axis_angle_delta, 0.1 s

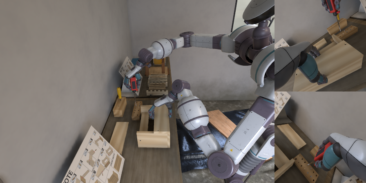R 756 -223 1076, 0 0 -100, 95 31 0, 35, tips 22 29 153, 30 84 155, 5 85 154. L 550 -4 973, 1 2 -100, -100 -1 -1, 88, tips 21 -4 153, 30 -112 155, 6 -113 154. Base. Camera 536 945 1704, 14 -86 -49, -99 -11 -9

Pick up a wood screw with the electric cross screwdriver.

right position: -3.0 1.7 3.7; rotation: 0.00 0.00 1.00 2.5; gripper: 2.0; thumb: 0.4 3.9 -1.4; index: -0.1 -2.8 -0.9; middle: 0.0 -1.5 -0.5
left position: 0.0 0.1 -0.2; rotation: 0.74 -0.16 -0.65 0.1; gripper: 7.4; thumb: 0.3 -4.4 -0.5; index: -0.1 2.9 -0.2; middle: 0.0 1.5 -0.1
base: 0.0 0.0 0.0
